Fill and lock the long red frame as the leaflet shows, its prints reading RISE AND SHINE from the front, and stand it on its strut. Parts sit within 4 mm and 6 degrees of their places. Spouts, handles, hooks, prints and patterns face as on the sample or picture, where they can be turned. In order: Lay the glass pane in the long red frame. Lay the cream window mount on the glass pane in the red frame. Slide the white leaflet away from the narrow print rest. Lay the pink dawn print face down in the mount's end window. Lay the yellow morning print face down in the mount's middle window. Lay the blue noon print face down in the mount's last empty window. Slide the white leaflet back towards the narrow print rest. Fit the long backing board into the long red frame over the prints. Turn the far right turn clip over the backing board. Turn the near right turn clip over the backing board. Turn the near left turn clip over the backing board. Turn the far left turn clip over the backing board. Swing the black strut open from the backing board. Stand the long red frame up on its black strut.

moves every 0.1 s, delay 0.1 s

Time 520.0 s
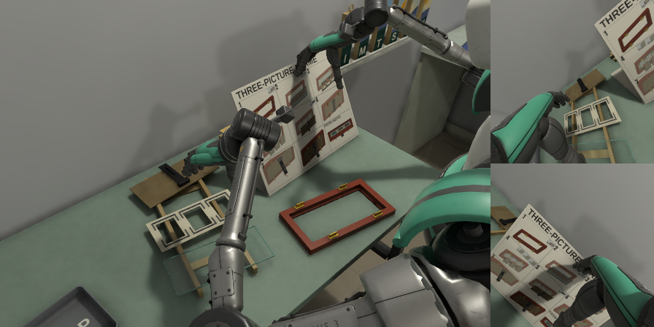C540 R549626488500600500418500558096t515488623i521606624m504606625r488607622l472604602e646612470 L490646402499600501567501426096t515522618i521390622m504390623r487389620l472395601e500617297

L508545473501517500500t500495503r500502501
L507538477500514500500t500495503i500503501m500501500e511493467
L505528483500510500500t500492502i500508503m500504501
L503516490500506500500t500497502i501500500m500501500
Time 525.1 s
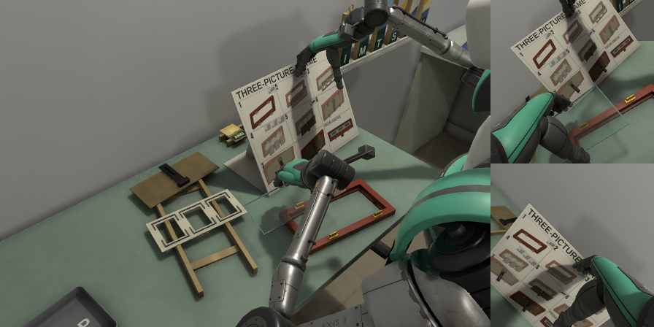C540 R549626488501600500418501558096t515488623i521606624m504606625r488606622l472604602e646612470 L541665424508599515548509413090t515506624i521401625m504402625r487400622l472404607e514640320

L549499502504499497500e517513516
L538499501503500498500
L525499501502500498500
L512500500
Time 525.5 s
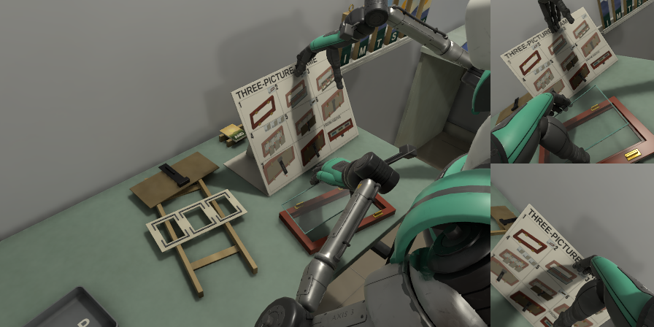C540 R550626488501600500418500558096t515488623i521606624m504606625r488607622l472604602e646613470 L560665425512597520550511414090t515506624i521401625m504402625r487400622l472404607e521645325

hold
hold
hold
hold
L501505501
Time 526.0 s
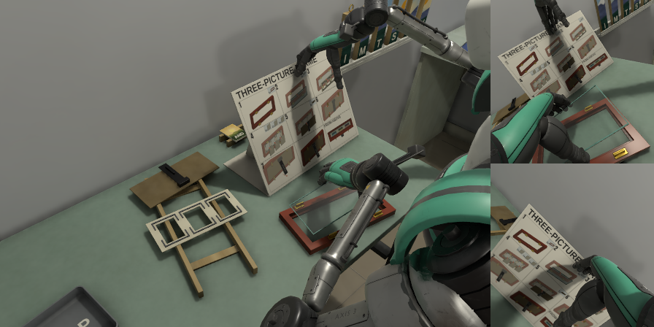C540 R549626488501600500418500558096t515488623i521606624m504606625r488607622l472604602e646613470 L562665425513597520550511414090t515506624i521401625m504402625r487400622l472404607e521645325

L502510501499500501500
L502513501499499501500
L501513501499499501500
L501510500
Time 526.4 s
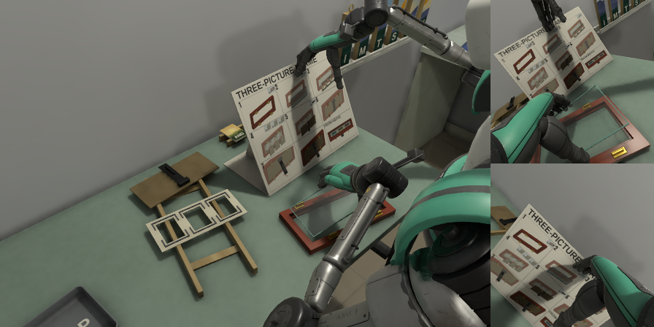C540 R549626488501600500418500558096t515488623i521606624m504606625r488607622l472604602e646613470 L563670426512597519550511414090t515506624i521401625m504402625r487400622l472404607e523647325

L501506499t500482503
L500504499498501499500
L500502499496501498500
L500502500496501498500
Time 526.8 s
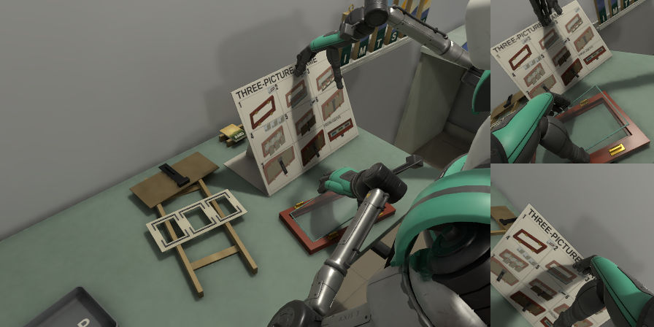C540 R549626488501600500418500558096t515488623i521606624m504606625r488607622l472604602e646613470 L563673425513598517550508414091t515507624i521401625m504402625r487400622l472404607e523647325

L500503501495501498500
L500504501
L499504500499500499500
L498503498
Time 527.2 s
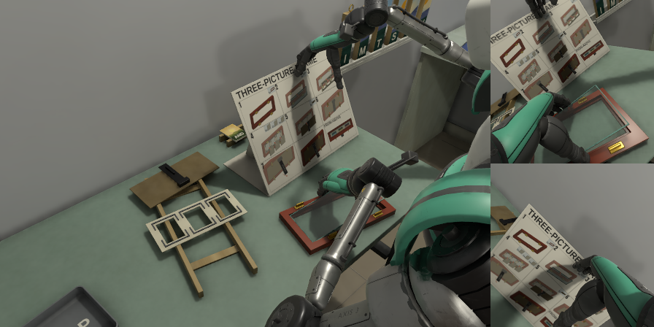C540 R549626488501600500418500558096t515488623i521606624m504606625r488607622l472604602e646613470 L563675425515598511549502413091t515507624i521401625m504402625r487400622l472404607e523647326

L497501498
L497500498
Lt500486503i500510502m500503501r500502500
L499500499t500495501i500503501m500501500r500501500
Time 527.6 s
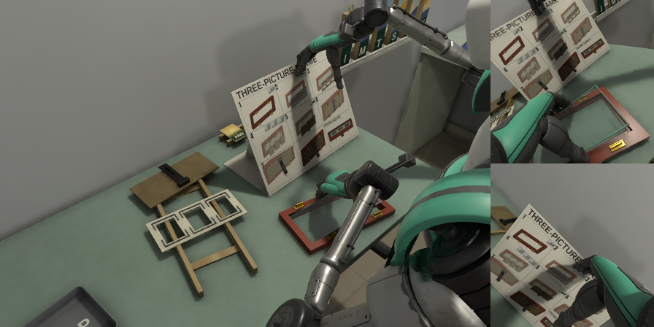C540 R549626488501600500418500558096t515488623i521606624m504606625r488607622l472604602e646613470 L562675425516598511549502413091t515507624i521401625m504402625r487400622l472404607e523647325

Lt501500500i500499500m500499500r500499500l500499500
Lt500501500i500499500r500498500
Lt500501500i500498500m500498500r500498500l500498499
Lt500501500m500497500r500497500l500497499
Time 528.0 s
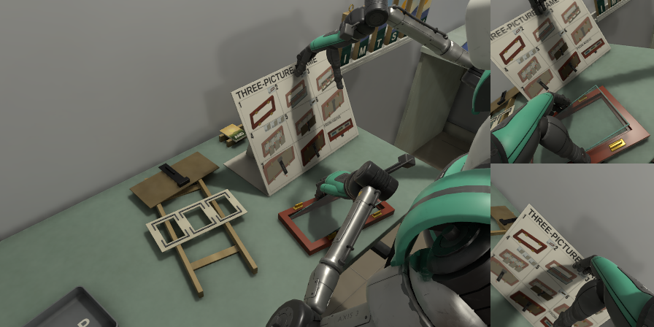C540 R549626488501600500418500558096t515488623i521606624m504606625r488607622l472604602e646613470 L562676425516598512549502413095t515510624i521399625m504401625r487399622l472404607e523647325

Lt500503499i500496499m500493500r500496500l500495498
Lt500502500m500493500l500494497
Ll500494496
Lm500499500
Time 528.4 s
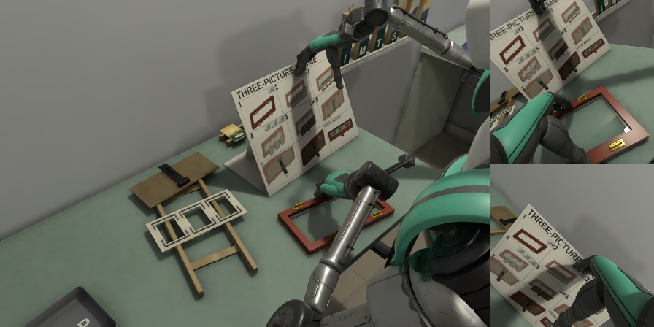C540 R549626488501600500418500558096t515488623i521606624m504606625r488607622l472604602e646613470 L562676424516598511549502413096t515512623i521395624m504394625r487395622l473399604e523647325

Lm500501500l499497499
Ll499498499
hold
hold
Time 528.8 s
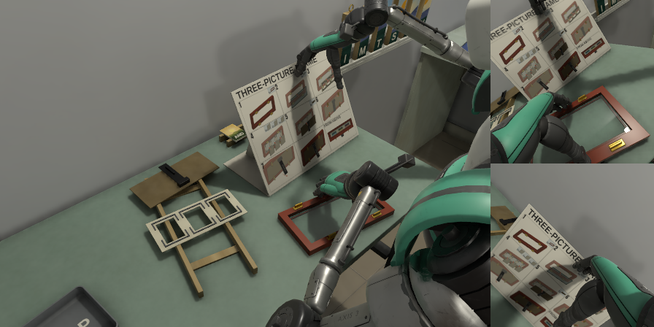C540 R549626488501600500418500558096t515488623i521606624m504606625r488607622l472604602e646613470 L562676424516598511549502413096t515512623i521395624m504394625r487395622l472396602e523647325

L500495500e496496503
L500489500
L500483500
L500480500
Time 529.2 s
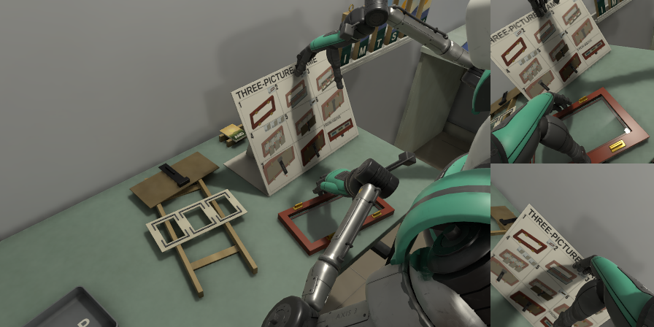C540 R549626488501600500418500558096t515488623i521606624m504606625r488607622l472604602e646612470 L562673425516598511549502413096t515512623i521395624m504394625r487395622l472396602e522645326

L500482500
L501487500
L501493500
hold
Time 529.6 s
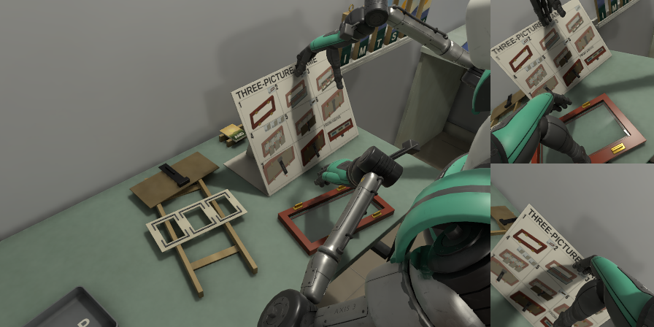C540 R549626488501600500418500558096t515488623i521606624m504606625r488607622l472604602e646612470 L562666425516598512549502413096t515512623i521395624m504394625r487395622l472396602e521644328

hold
Lm500501500
Li498500500m500515500r500507501l500502501
Li496500500m500541487r501538495l501519507
Lt500501500i495500500m501554464r502558474l505551498
